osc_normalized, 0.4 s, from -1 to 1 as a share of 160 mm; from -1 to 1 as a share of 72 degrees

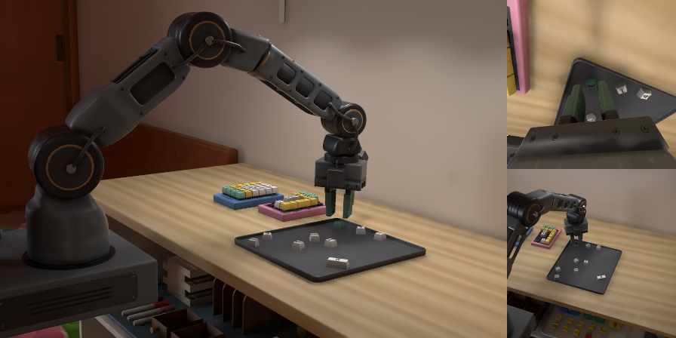R 591 -103 43, 0 0 -100, 56 -83 0, 24. Base. Camera -307 -1103 407, 55 81 -21, 83 -56 2

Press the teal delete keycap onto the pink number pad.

[-0.002, -0.001, -0.122, 0.000, 0.000, 0.000, 0.49, 0.000, 0.000, 0.000]
